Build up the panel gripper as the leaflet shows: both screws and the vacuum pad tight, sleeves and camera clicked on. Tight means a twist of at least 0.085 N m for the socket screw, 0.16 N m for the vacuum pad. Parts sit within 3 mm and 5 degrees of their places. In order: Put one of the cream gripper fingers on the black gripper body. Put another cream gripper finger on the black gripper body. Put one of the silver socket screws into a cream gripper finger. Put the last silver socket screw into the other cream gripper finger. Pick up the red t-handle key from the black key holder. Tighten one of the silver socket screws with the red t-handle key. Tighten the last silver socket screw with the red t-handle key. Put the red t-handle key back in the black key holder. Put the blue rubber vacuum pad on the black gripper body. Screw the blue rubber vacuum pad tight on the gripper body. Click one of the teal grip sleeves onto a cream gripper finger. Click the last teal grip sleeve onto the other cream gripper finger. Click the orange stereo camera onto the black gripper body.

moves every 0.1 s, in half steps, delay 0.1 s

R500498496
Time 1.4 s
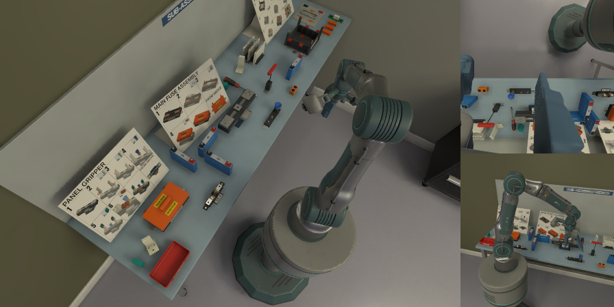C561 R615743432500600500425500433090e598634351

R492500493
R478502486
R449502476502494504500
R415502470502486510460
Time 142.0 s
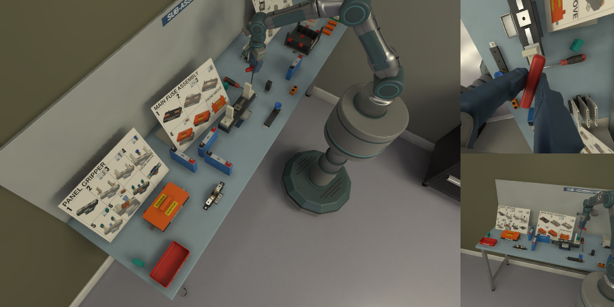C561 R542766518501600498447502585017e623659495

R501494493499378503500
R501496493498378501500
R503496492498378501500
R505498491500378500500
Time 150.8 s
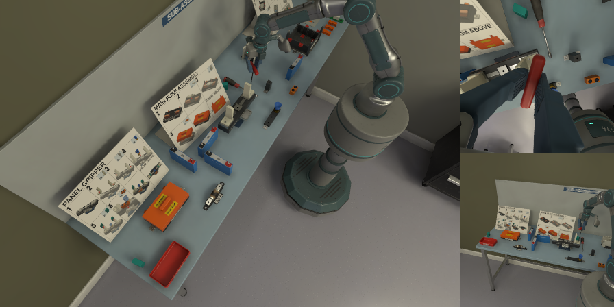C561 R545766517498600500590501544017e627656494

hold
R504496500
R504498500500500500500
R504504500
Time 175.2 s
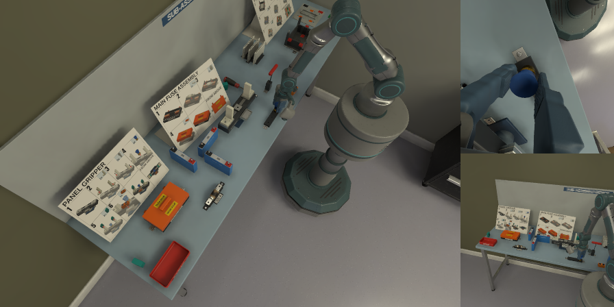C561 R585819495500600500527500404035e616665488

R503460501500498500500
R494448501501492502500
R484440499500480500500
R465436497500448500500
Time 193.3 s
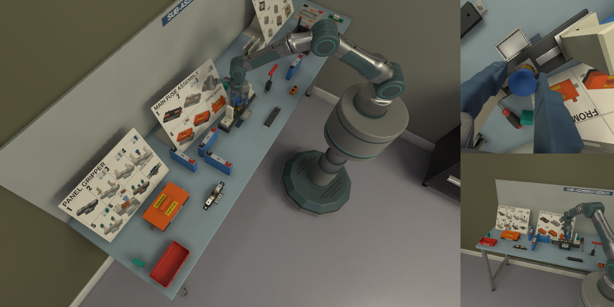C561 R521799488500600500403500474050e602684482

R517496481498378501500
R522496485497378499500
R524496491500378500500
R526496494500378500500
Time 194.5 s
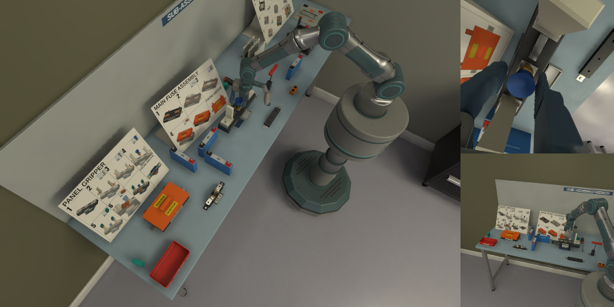C561 R532799488500600499597500476050e607676482

R500496522502378499500
R493496523500378500500
R490498520500378500500
R486498513501390502500
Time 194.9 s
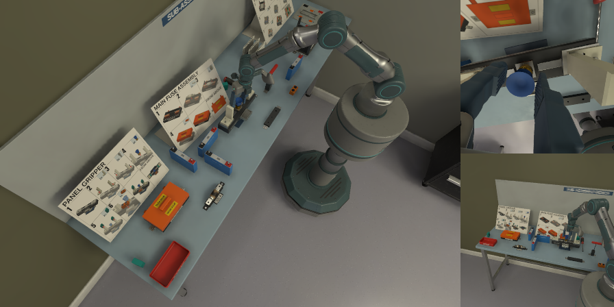C561 R531799493500600499581500559050e607676484

R487498502501414502500
R492496497503446501460
R496496497502476499460
R502496499500494500460
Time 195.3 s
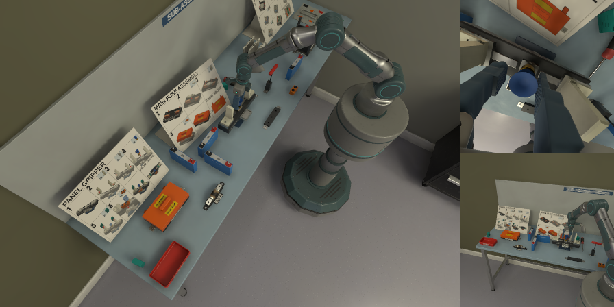C561 R529799494500600500539499592045e605679485

R502496499499500503463
hold
hold
R504496500498514501500
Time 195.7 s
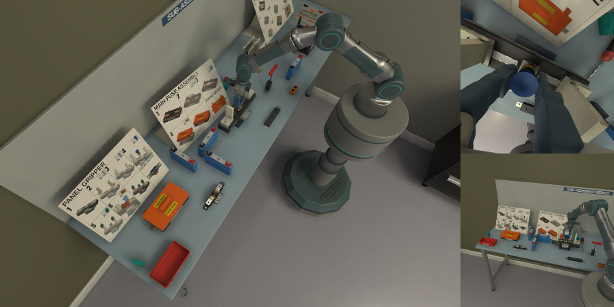C561 R528799494500600501538499593035e605679484

R508496498498538501500
R511496495498568501500
R514496491498598501500
R511496490498598501500
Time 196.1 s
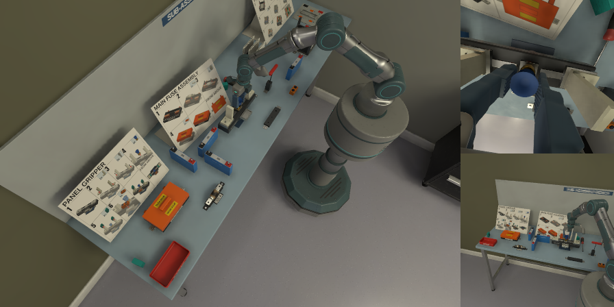C561 R530799493501600501566499575035e606678484

R507496492498574501500
R505496496498552501500
R505496496498544501500
R503496496499542503500
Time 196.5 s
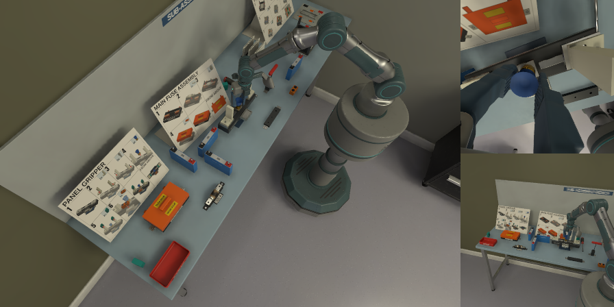C561 R531799491501600501594499534035e606677483

R503496496499542503500
R503496496499542503500
R503496496499542503500
R501496497499542503500
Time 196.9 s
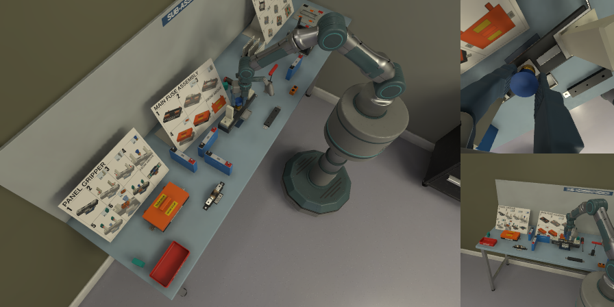C561 R531799489501600500600499505035e606677482

R501496497499542503500
R501496497499542503500
R501496497499542503500
R501496497499542503500
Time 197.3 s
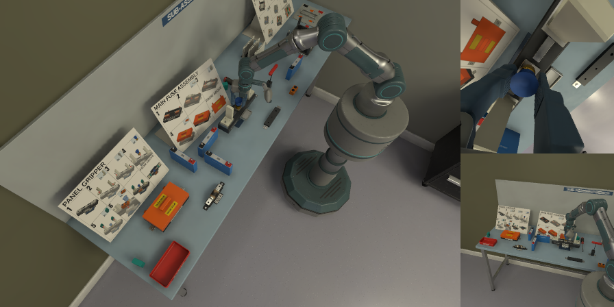C561 R531799488501600500597499477035e606677482

R499496498501542502500
R499496498501542502500
R499496498501542502500
R499496498501542502500
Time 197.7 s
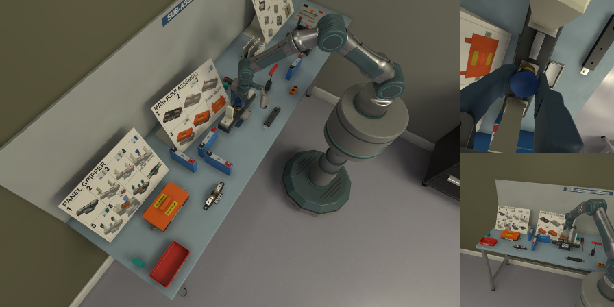C561 R530799487501600500587499450035e606677481

R499496498501544502500
R496496497501560502500
R491496495501590502500
R488496497501614502500
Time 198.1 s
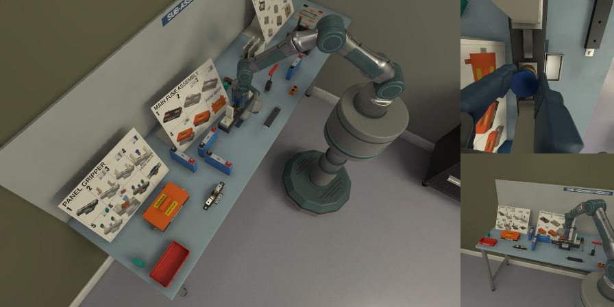C561 R529799485501600500562499421035e605678481

R486496498502624504500
R486496502502624504500
R486496507502624504500
R489496510504606503500
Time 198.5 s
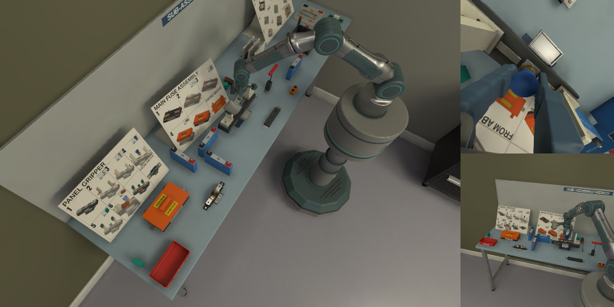C561 R525799485501600499481499402035e604680480

R495496509503576501500
R500496509503552501500
R502496508503544501500
R502496508503542501500
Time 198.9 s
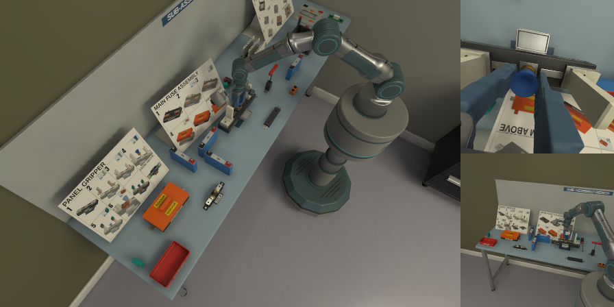C561 R523799486500600499435499424035e603682481

R502496508503542501500
R501496511503558501500
R501496515502590499500
R500496520502614499500
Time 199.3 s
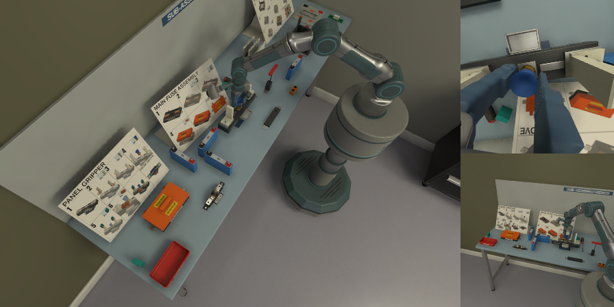C561 R522800487500600499411499454035e603683481

R506496522502622499500
R509496520502622499500
R514496520501624497500
R517496516501624497500
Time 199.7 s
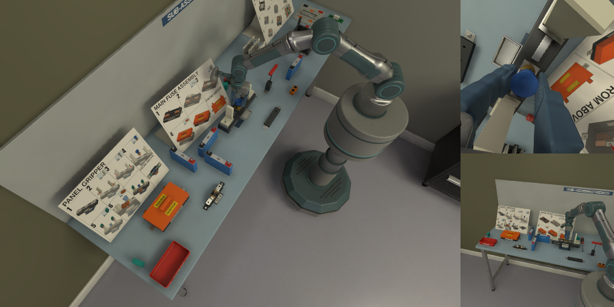C561 R522800491499600499407499537035e603683483

R520496515501624497500
R520496510501610497500
R516496506501586497500
R512496503499556498500
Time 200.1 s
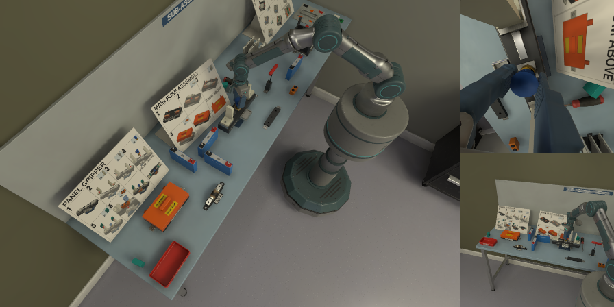C561 R525800494499600500463499593035e604681484

R507496501499526498500
R504496500
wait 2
R504496500499500498515
hold
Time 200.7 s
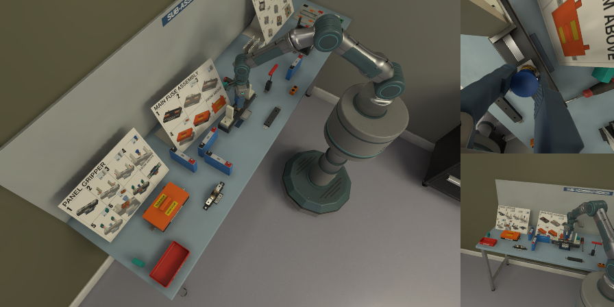C561 R526800494499600501480499598035e604680484

hold
hold
R500496500500486500500
R495496503500464500500
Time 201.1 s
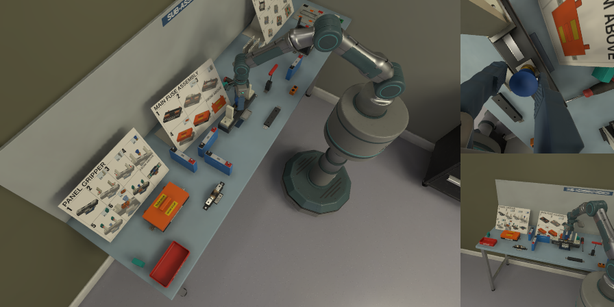C561 R526800494500600500480500598050e604681485

R489496501500432500500
R487498495500402500500
R485498487500384500500
R489498481500378500500
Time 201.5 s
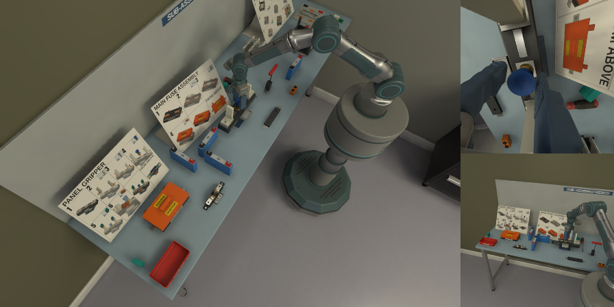C561 R523799494500600500440500580050e603683485

R493496477498378501500
R498496477499378503500
R502496477499378503500
R509496476500378500500
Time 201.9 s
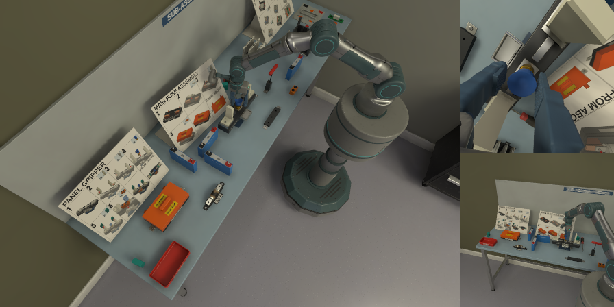C561 R521800490500600500400500506050e602684482

R514496478500378500500
R517498481500378500500
R522496485498378501500
R526496490497378499500
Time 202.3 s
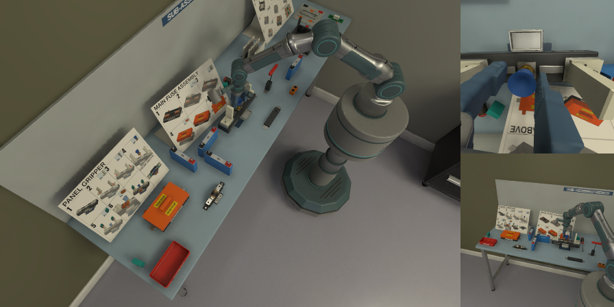C561 R523800485500600501432500427050e603682480

R527496496499378498500
R527498501500378500500
R526498503500378500500
R527496510500378500500
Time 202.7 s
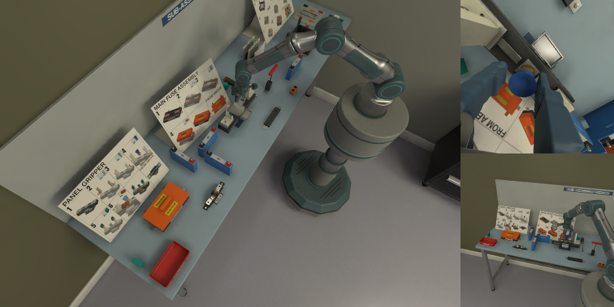C561 R527800484500600500512500401050e605679479

R522496514500378500500
R520498519501378497500
R512496521501378497500
R508496523502378499500
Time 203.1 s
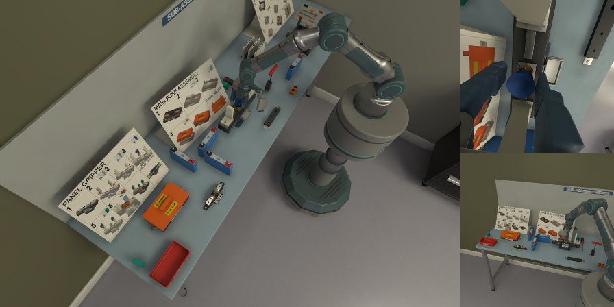C561 R531800487500600500584500446050e607676481

R505496524500378500500
R500498524500378500500
R495498522500378500500
R490498520502378499500
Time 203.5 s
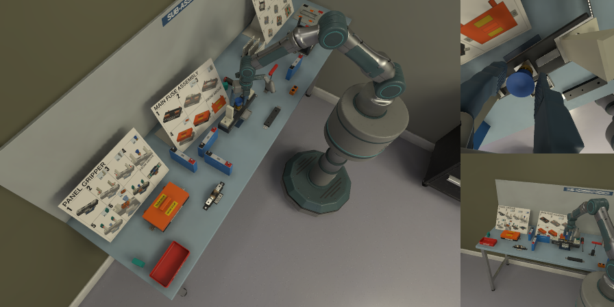C561 R532799491500600499596500530050e607676484

R488496512503392501500
R486496502501414502500
R490496498501444502460
R496496497500476500460
